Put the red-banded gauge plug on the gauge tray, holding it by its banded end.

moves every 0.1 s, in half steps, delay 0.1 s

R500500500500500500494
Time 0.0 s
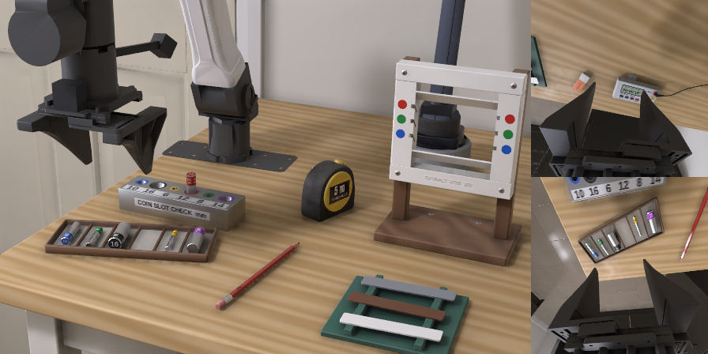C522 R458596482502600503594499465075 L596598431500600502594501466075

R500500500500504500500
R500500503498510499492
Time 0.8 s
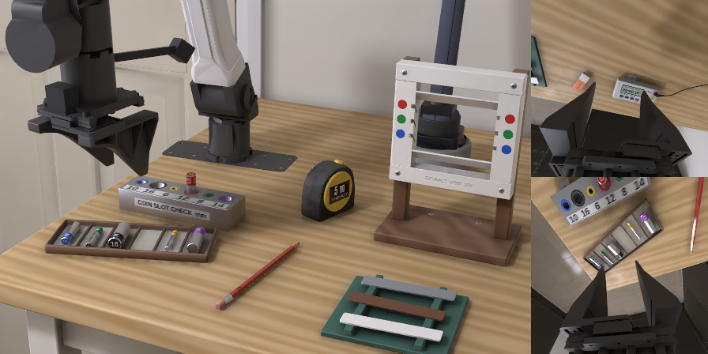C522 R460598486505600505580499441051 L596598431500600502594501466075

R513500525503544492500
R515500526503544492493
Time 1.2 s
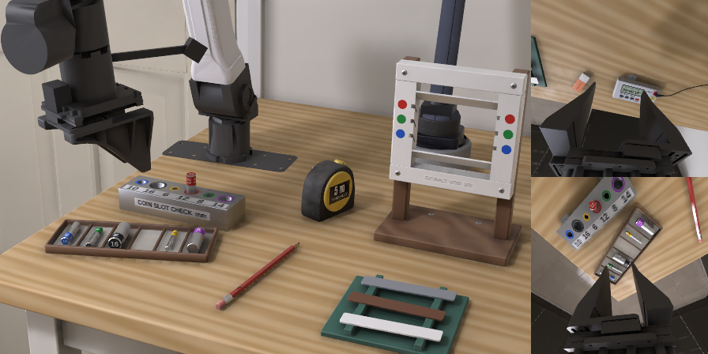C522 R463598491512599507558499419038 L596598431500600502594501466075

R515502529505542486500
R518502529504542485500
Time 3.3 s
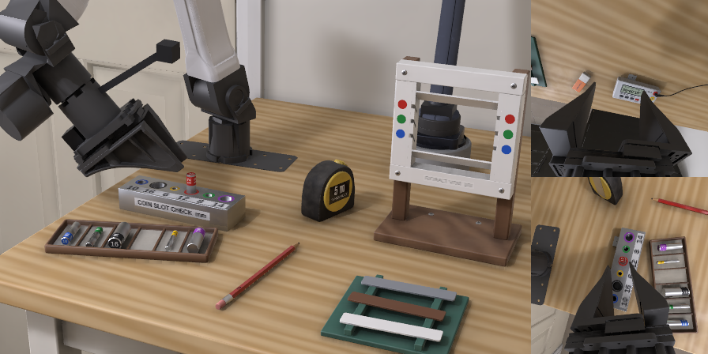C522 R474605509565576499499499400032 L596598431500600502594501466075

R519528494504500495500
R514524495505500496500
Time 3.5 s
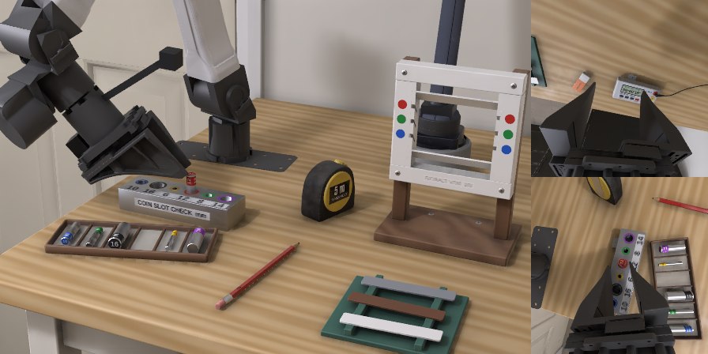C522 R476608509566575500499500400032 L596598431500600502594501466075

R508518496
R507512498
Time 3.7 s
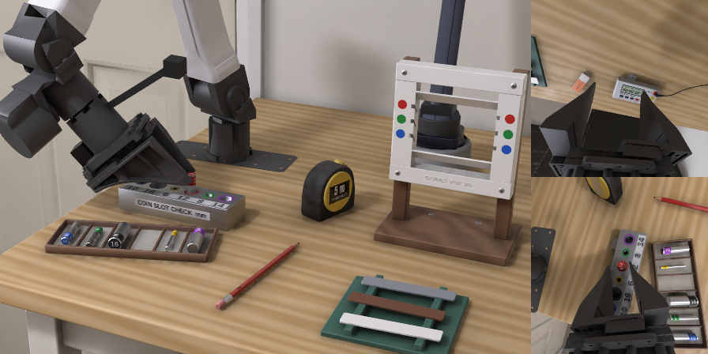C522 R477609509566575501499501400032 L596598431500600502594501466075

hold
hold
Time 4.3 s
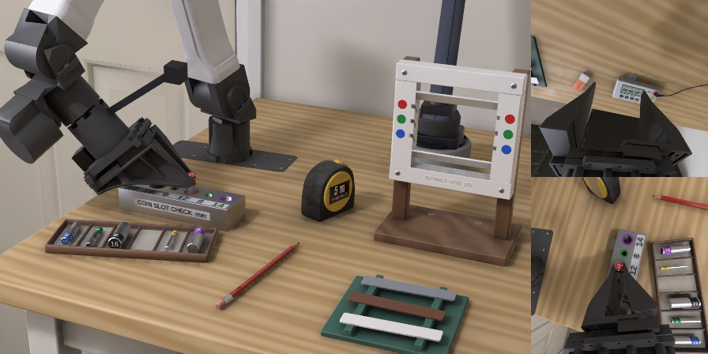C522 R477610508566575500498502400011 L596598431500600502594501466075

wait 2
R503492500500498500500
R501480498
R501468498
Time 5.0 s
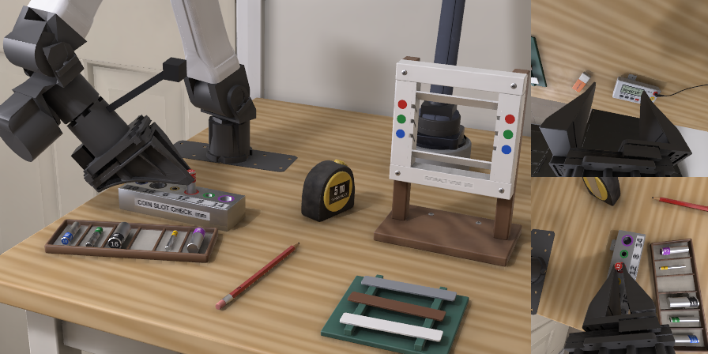C522 R477609508567575501498502400011 L596598431500600502594501466075

R503458500496498502500
R500464500494492508500
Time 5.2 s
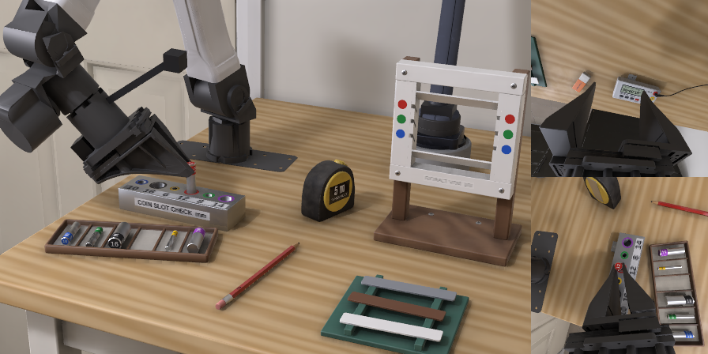C522 R477606508566575500498501400011 L596598431500600502594501466075

R497470498489486514500
R492476494482480521500
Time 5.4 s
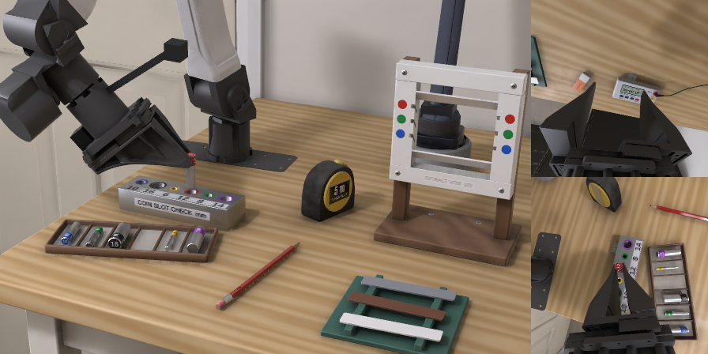C522 R477603508564577500501500400011 L596598431500600502594501466075

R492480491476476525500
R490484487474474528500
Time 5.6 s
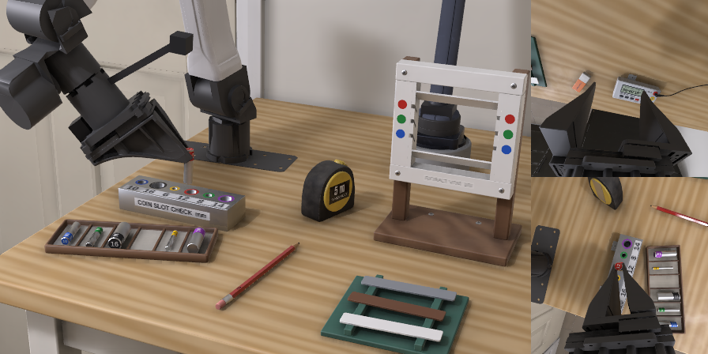C522 R476601508560580500505496400011 L596598431500600502594501466075

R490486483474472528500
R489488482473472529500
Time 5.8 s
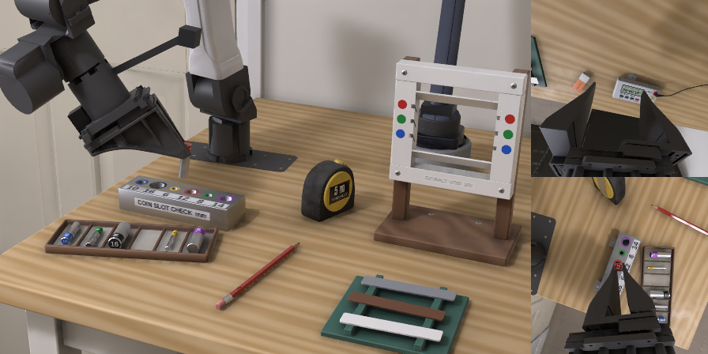C522 R476600507552585498516488402011 L596598431500600502594501466075

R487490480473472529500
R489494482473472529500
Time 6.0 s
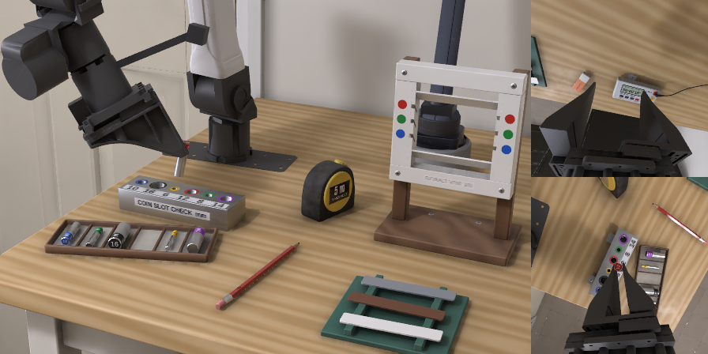C522 R475600506547588497524484404011 L596598431500600502594501466075

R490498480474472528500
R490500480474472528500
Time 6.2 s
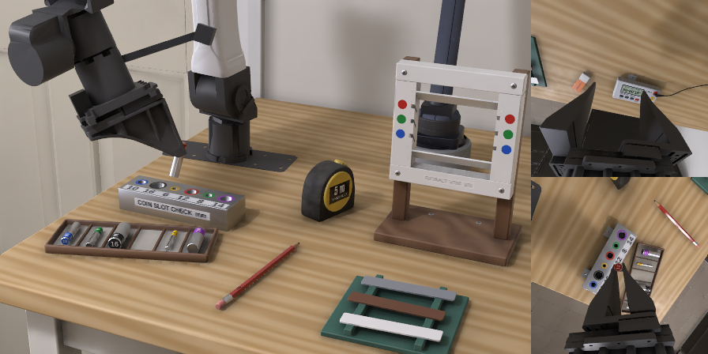C522 R474600504540592494533479408011 L596598431500600502594501466075

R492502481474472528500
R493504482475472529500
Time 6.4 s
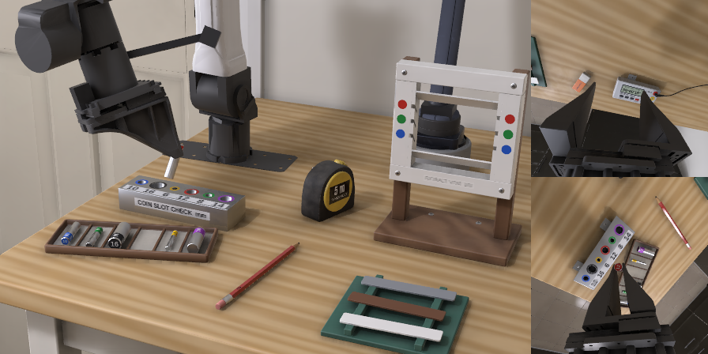C522 R473600502533594489543475413011 L596598431500600502594501466075

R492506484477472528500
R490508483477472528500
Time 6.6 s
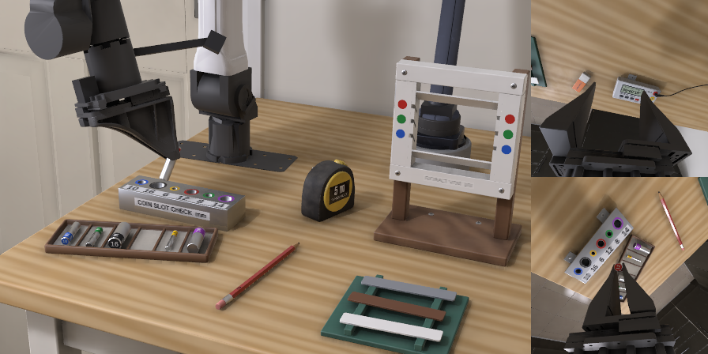C522 R472601500523596483555473421011 L596598431500600502594501466075

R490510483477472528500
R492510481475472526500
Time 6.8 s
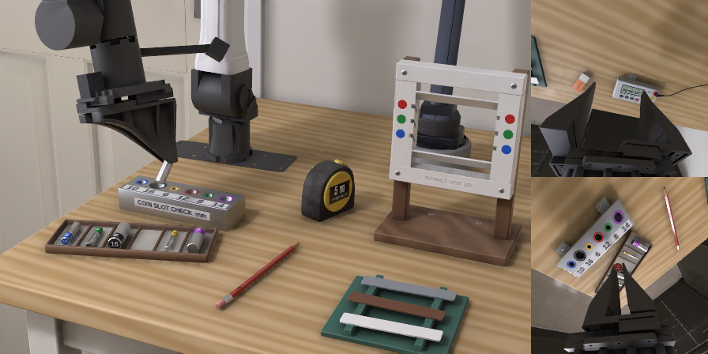C522 R471601499519596479562472427011 L596598431500600502594501466075

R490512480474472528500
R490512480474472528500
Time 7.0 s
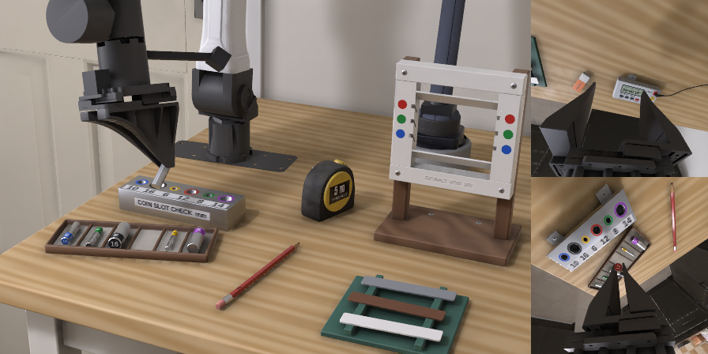C522 R470602497513596473570472434011 L596598431500600502594501466075

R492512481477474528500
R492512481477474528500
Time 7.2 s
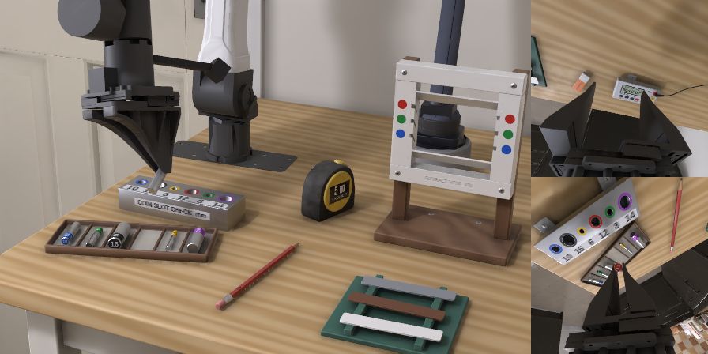C522 R469604495506593465580474445011 L596598431500600502594501466075

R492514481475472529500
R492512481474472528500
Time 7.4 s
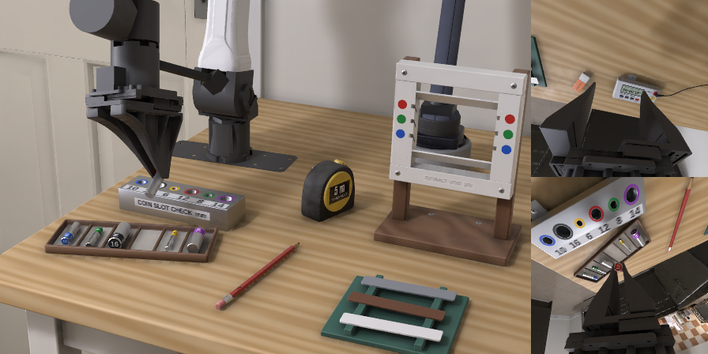C522 R468605493502592460584477451011 L596598431500600502594501466075

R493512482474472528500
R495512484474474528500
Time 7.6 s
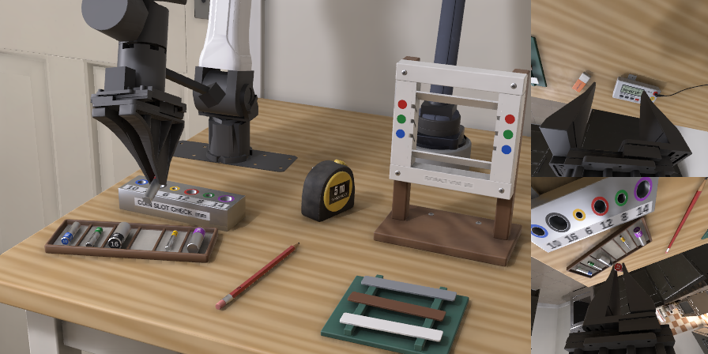C522 R468607492498588453590481461011 L596598431500600502594501466075

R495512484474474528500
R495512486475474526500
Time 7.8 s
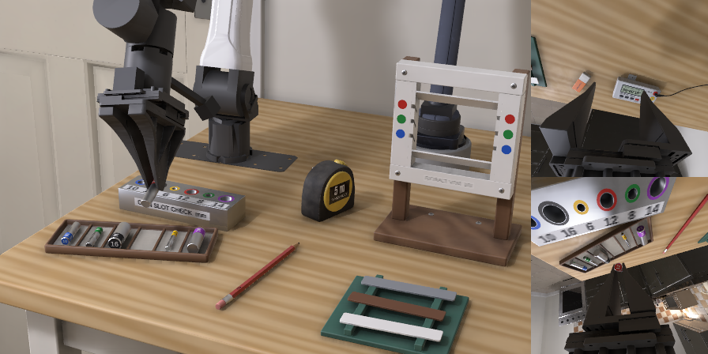C522 R467608490495583445595488472011 L596598431500600502594501466075

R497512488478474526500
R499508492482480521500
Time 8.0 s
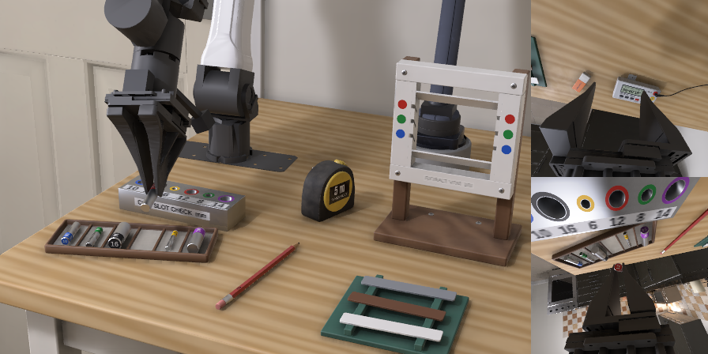C522 R466609489493579440597492479011 L596598431500600502594501466075

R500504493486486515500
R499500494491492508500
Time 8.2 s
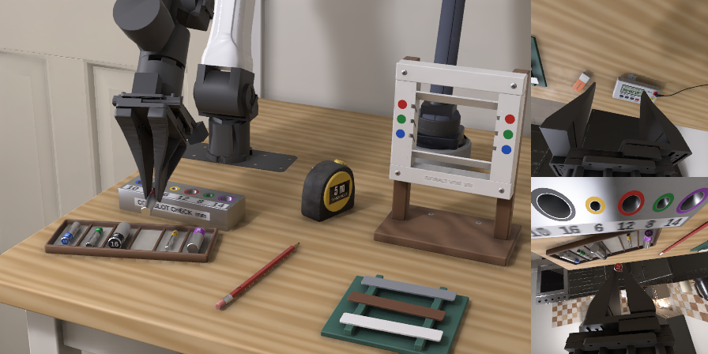C522 R466611488493576435599498486011 L596598431500600502594501466075

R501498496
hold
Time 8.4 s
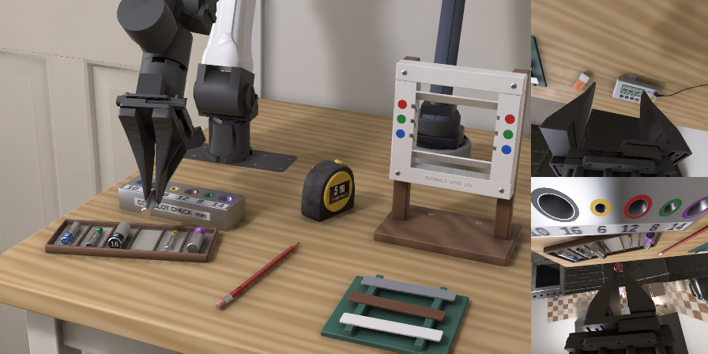C522 R466611488492574433599500489011 L596598431500600502594501466075

hold
R501504498498498499509
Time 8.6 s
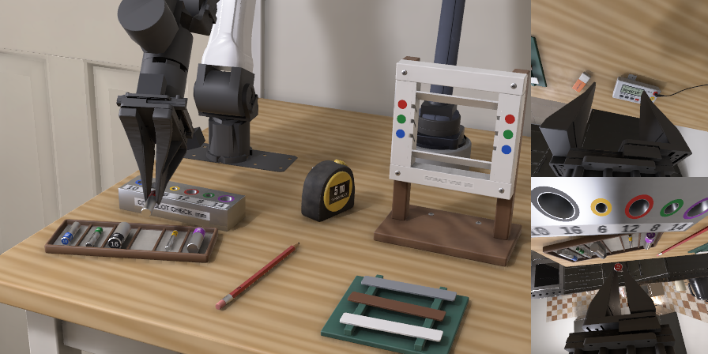C522 R466611488492574433599500489011 L596598431500600502594501466075

R500512500500496500500
R498524499503496500500
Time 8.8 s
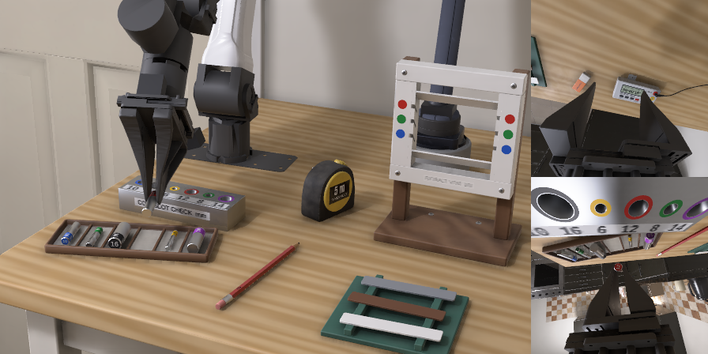C522 R466611488493574433599500489011 L596598431500600502594501466075

R494532498506498499509
R491538498506498499500
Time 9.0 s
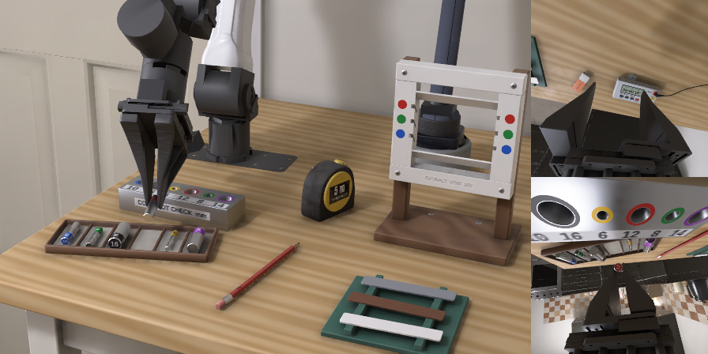C522 R466614488494575434600500490011 L596598431500600502594501466075

R492538497506498499509
R495536496506498499500
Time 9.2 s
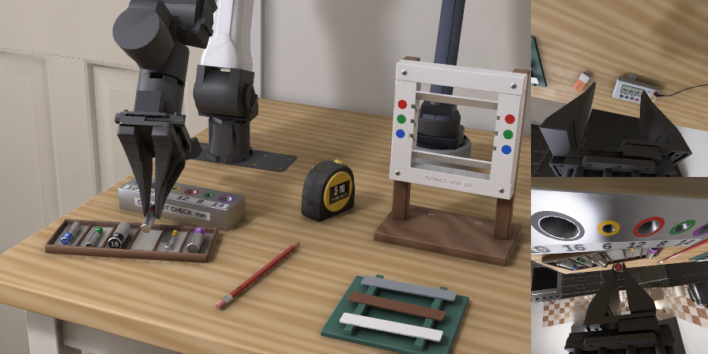C522 R465618488494577436600500490011 L596598431500600502594501466075

R495532496506496499500
R495526496504496498500
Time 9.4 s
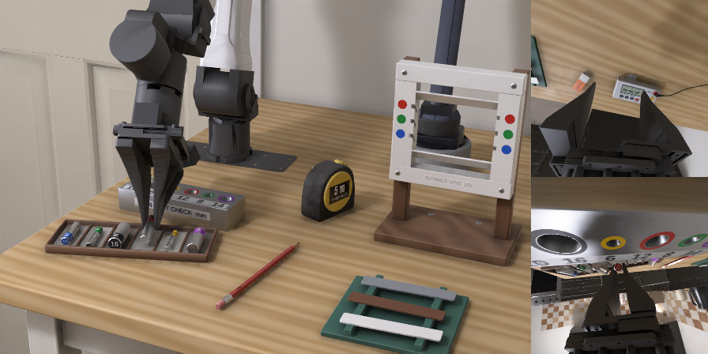C522 R465620488495578438600500491011 L596598431500600502594501466075

R498520496
R498514499503498500509
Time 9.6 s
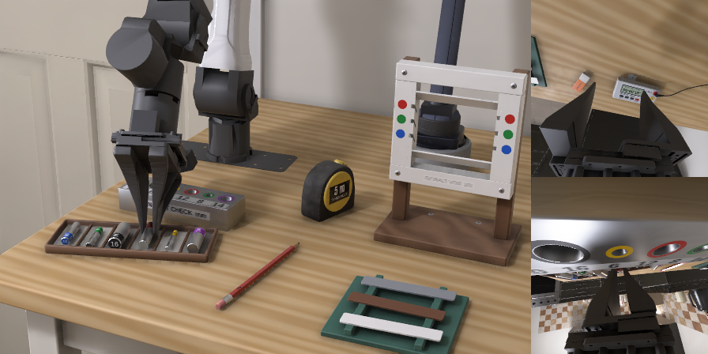C522 R465621487495578438600500492012 L596598431500600502594501466075

R500512503
hold
hold
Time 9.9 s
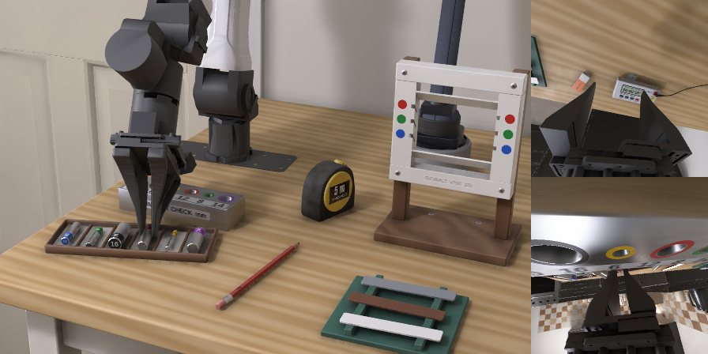C522 R465621486495578437600500492011 L596598431500600502594501466075

R501512506504500498510
R501512506504500498506
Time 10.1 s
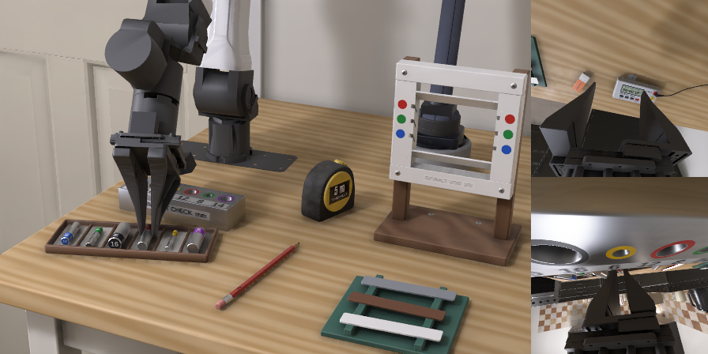C522 R464621486495577437600500492021 L596598431500600502594501466075

R502510507506500499493
R502506504
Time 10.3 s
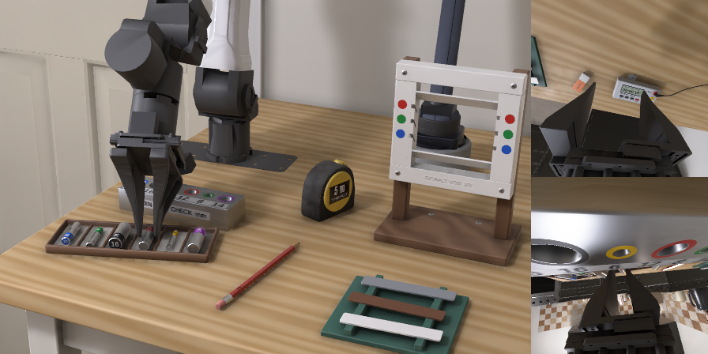C522 R465621486495578437600500492014 L596598431500600502594501466075

R499498504503500500503
R498486503500500500500
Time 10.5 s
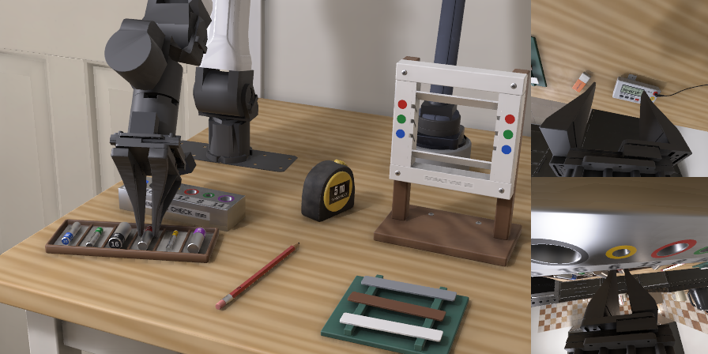C522 R464621486495578437600500492014 L596598431500600502594501466075

R499472502
R499446502497498500500
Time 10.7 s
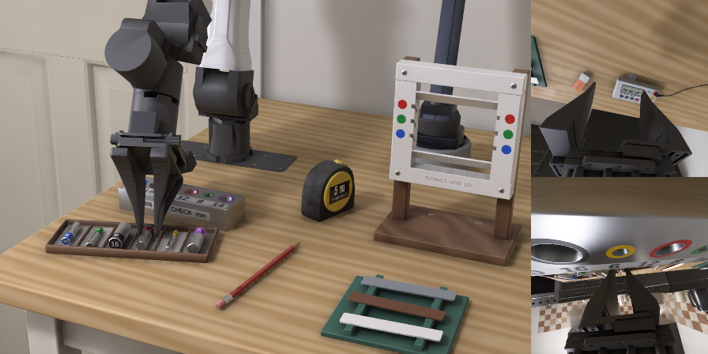C522 R465621487496578438600499492017 L596598431500600502594501466075

R500424503
R500410513
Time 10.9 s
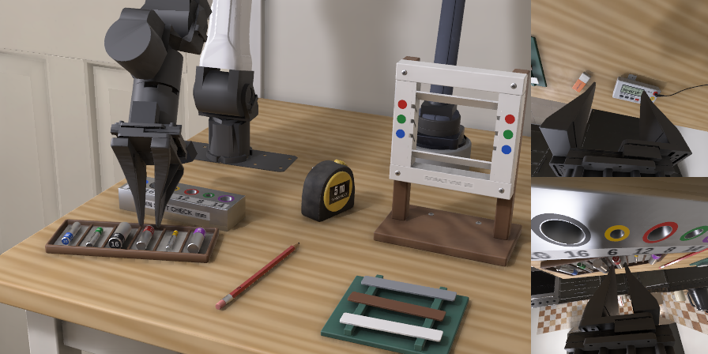C522 R465615488496578438600499493017 L596598431500600502594501466075

R502412521497498500524
R502428527
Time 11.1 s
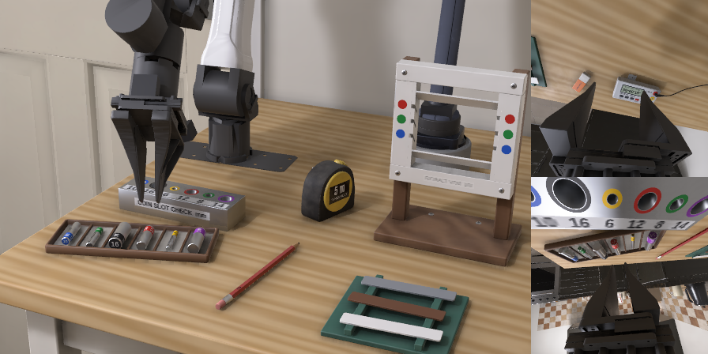C522 R465607490496577437600500493040 L596598431500600502594501466075

R503448522
R502470514
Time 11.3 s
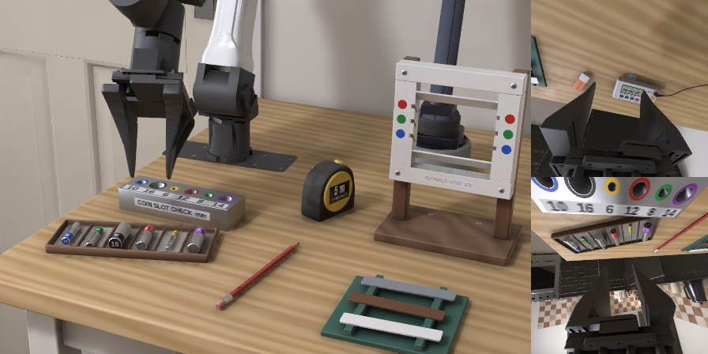C522 R465603491496578437600499493041 L596598431500600502594501466075

hold
hold
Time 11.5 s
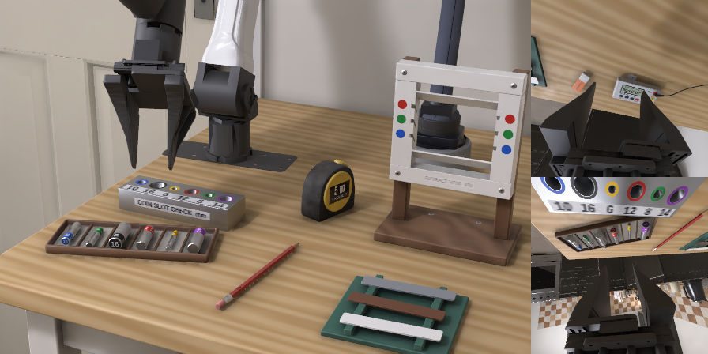C522 R466602493496578438600499493041 L596598431500600502594501466075

hold
hold
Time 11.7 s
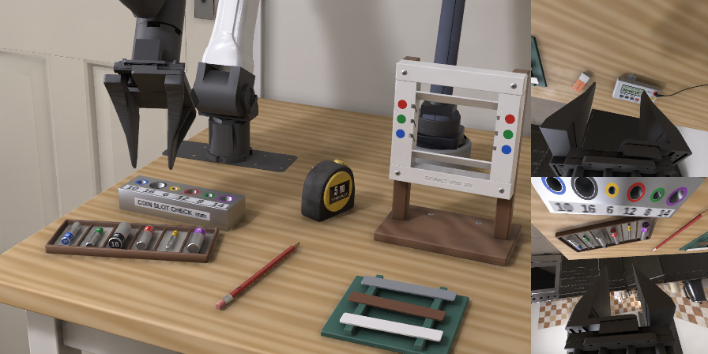C522 R466602493496578438600499493041 L596598431500600502594501466075

hold
hold
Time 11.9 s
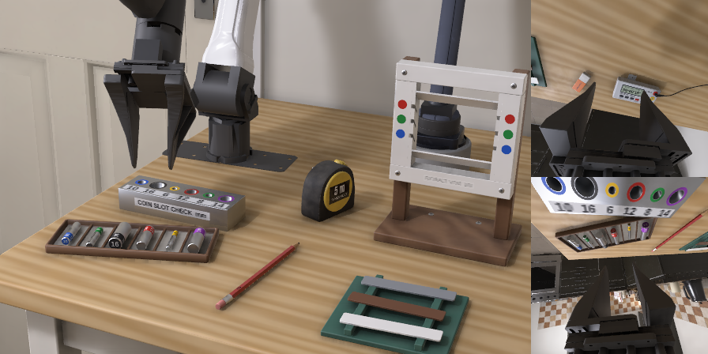C522 R466602493496578438600499493041 L596598431500600502594501466075

hold
hold
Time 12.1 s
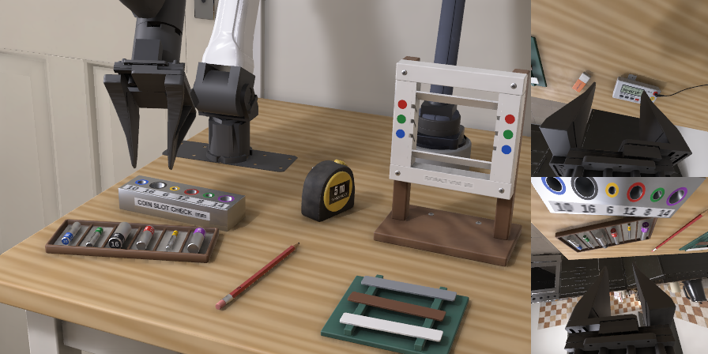C522 R466602493496578438600499493041 L596598431500600502594501466075

hold
hold
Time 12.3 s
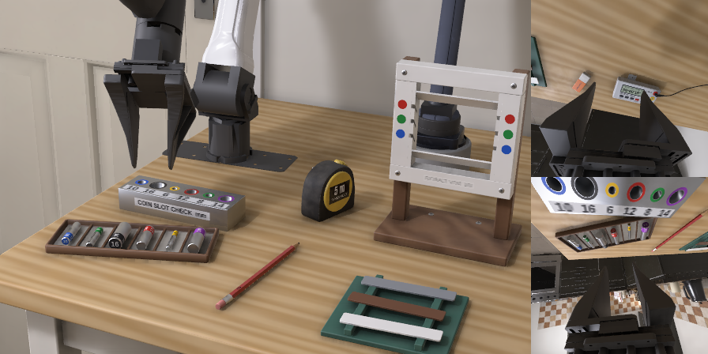C522 R466602493496578438600499493041 L596598431500600502594501466075

done
